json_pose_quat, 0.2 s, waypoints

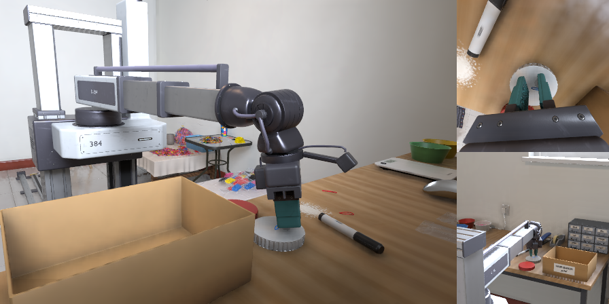R 790 99 44, 15 11 -98, 61 -79 0, 20. Camera 1084 -286 265, -75 62 -23, 63 78 4
{"arm": {"position": [0.790, 0.099, 0.044], "rotation": [0.029, -0.942, -0.323, -0.090], "gripper": 0.020}}

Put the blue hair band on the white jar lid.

{"arm": {"position": [0.780, 0.109, 0.047], "rotation": [0.042, -0.937, -0.321, -0.128]}}
